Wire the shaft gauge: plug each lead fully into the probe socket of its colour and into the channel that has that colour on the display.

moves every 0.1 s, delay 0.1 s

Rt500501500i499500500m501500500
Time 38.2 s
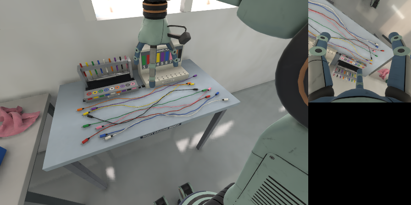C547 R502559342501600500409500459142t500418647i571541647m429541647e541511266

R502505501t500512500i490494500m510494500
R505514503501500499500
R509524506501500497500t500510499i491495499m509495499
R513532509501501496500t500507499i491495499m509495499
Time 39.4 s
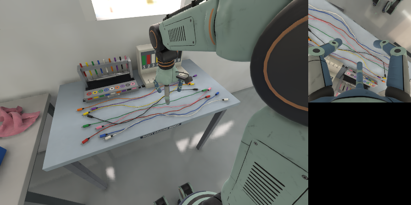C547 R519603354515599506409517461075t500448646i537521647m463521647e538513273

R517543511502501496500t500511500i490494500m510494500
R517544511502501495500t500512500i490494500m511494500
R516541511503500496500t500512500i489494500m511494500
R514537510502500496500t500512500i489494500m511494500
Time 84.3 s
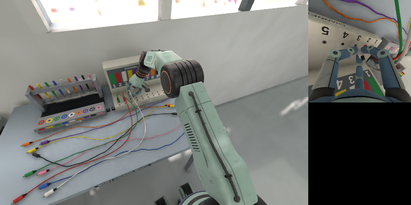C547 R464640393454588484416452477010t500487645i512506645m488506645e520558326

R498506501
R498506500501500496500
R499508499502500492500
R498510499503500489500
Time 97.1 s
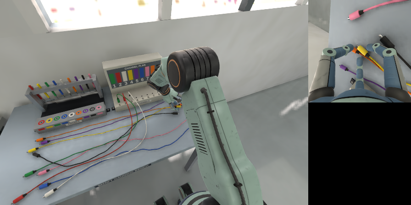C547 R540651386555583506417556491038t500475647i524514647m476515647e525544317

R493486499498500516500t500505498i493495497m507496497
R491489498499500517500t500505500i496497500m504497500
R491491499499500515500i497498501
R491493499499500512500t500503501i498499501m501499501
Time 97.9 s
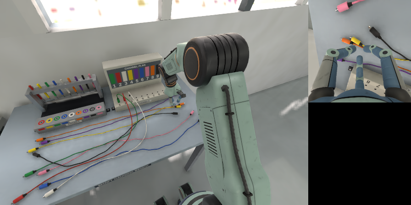C547 R534645385526596503404527489021t500482646i516509646m483510645e532536312

Rt500503499i496498499m503498499
Rt500503499i496498499m504498499
R500500500500500501500i495497498
Rt500497502i503501502m499501502
Rt500496502
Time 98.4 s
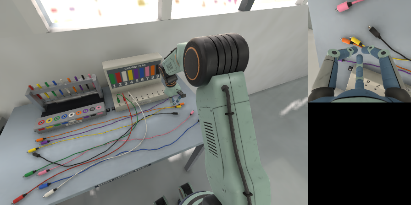C547 R534645385526597503404526489011t500486645i511506644m488507644e532536312

hold
R501502500500500498500
R506507500501500493500i501501500
R510512500501499488500
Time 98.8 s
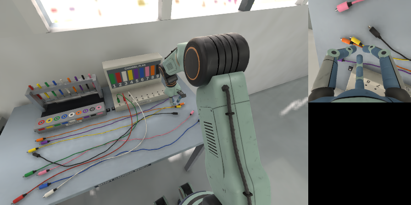C547 R535645385528596503405528489019t500482647i515508647m485509647e531537313

R511513501501498487500
R509514501502499486500
R506517500502500484500
R502516500502500485500t500498500i501501500m498501500
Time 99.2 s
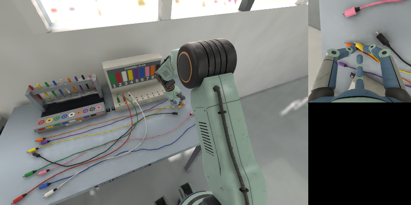C547 R539651385547588506413547489020t500482647i516509647m485509647e526543317

R501508500
R503502500500500500500t500497500i503502500m496502500
R507500500499500505500
R506499501499500509500t500502499i498498499m501500500
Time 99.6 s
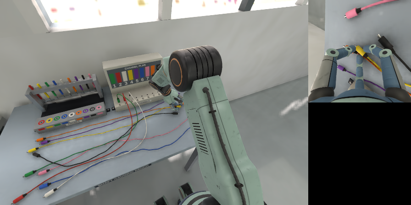C547 R541654385554584506417554489024t500480647i517510647m483509646e526544318

R501495500498500514500t500506498i492495497m507497498
R498494500498500517500t500501500i499499500m500500501
R498496500498500519500t500503499i496498498m503498498
R500501500498500516500t500499501i501501501m499500501
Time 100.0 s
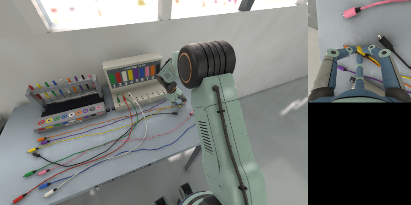C547 R541653385534594504407535488017t500483646i514508645m486508646e533539315

R501505501499500510500t500503499i496498498m504498498
R502507501499500505500t500505498i493496497m507496497
R504505501t500499501i502501502m498501502
R505505501500500499500t500497502i504502502
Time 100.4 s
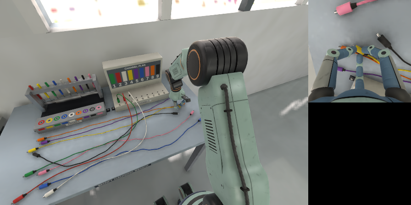C547 R541654385522598503403522488012t500485645i512506644m489506644e535539316

R505505501500500496500i505503503m495503503
R504506500501500491500t500496502i500501500m501500500
R502506500502500486500t500501500i494497498m506497497
R500506499502500483500t500503499i492495496m507496496
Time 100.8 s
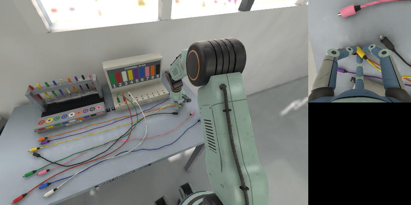C547 R543655386531595504406531488017t500484646i515509647m486508646e533541317

R499506499502500481500t500504499i493496497
R498505499502500480500t500504498i493496496m506497497
R498505499502500480500t500505498i492496496m507497498
R499504500502500483500t500506497i491496496m508497497
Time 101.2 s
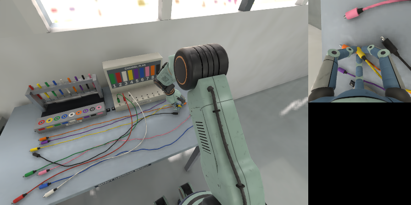C547 R543655386555583507417555489013t500484646i513506645m488505644e525546319

R500503500502500490500t500507497i490496496m509498497
hold
Rm508498497
hold
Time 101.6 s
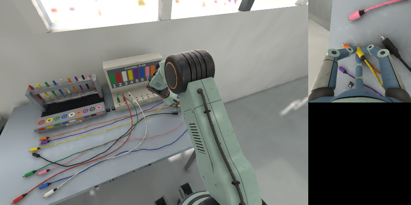C547 R542655386564576509424565490012t500484646i513505645m488504644e522548320

hold
R500493501499500501500t500509496i488495494m511497496
R497482501499500504500t500512494i484493490m515494492
R491473502498500508500t500513494i483491490m517493491
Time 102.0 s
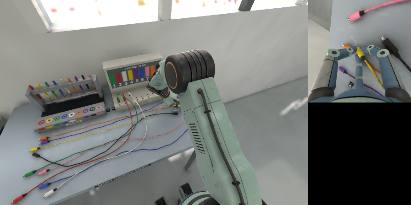C547 R542653385563577508423563490012t500485645i512506646m488505645e523546318

R484469502498499512500t500513494i482491489m518492490
R475473502497498515500t500513493i481490488m518491489
R469479502497498517500t500514492m519491488
R466485502496498517500
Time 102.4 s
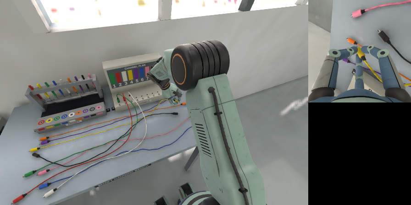C547 R533642386547588506413547486010t500486645i512506645m489505645e526538313

R465488502496498517500t500513493i480490488
R464491502496499518500
R464492502496499518500
R464492502495498518500
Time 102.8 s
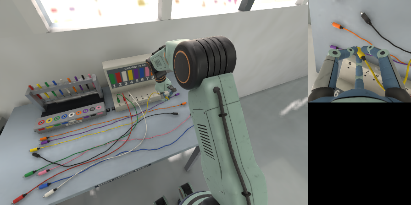C547 R517637387522597502404522482010t500486645i512506645m489505645e526537312

R465493501495498518500
R464494502495498518500
R464494503495498517500
R464495504495498517500
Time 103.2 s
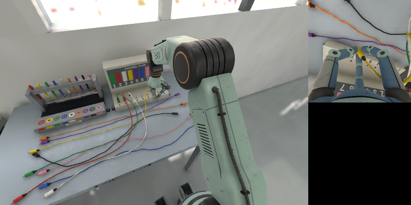C547 R500634388497600495402496478010t500486645i512506645m489505645e526540314

R464497505495498518500
R463499509495498518500
R463502513495498517500
R467507518495498515500
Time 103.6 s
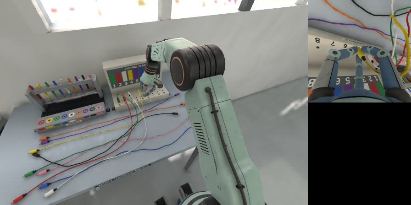C547 R483632391472595488408470476010t500486645i512506645m489505645e525548320

R474511520496498512500
R483511517498499508500
R490507511499500505500
R495503505
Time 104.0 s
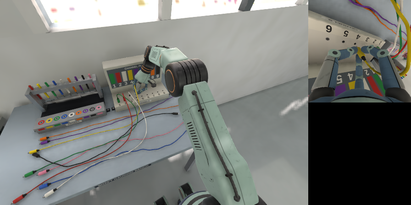C547 R473636398459589483414455476010t500486645i512506645m489505645e523561328

hold
hold
hold
hold
R503506496501501503500
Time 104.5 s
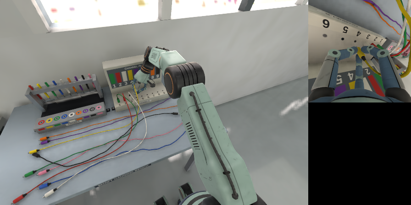C547 R472636399457589482414454476010t500486645i512506645m489505645e523561328

R505511493502503506500
R503510495
R500508498
R497507501
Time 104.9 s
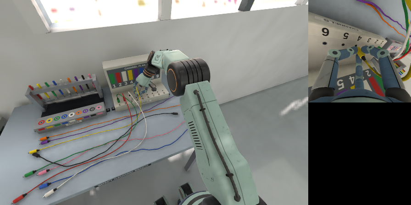C547 R473640397452587485416450478010t500486645i512506645m489505645e525558327

R497506501
R499507500501500497500
R500508499502500493500
R499509499503500491500
